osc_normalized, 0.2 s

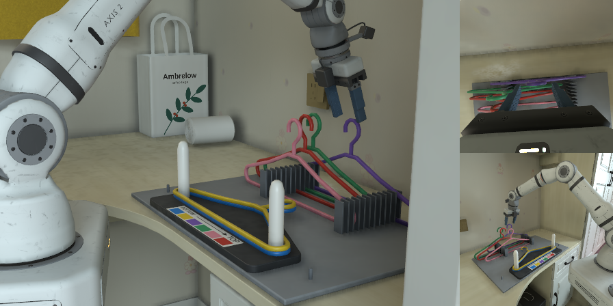R 656 377 207, 31 12 -94, 36 -93 0, 64. Base. Camera 225 -839 413, 14 96 -22, 99 -15 0

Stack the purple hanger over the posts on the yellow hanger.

[0.048, 0.016, -0.144, 0.000, 0.000, 0.000, 0.56, 0.000, 0.000, 0.000]
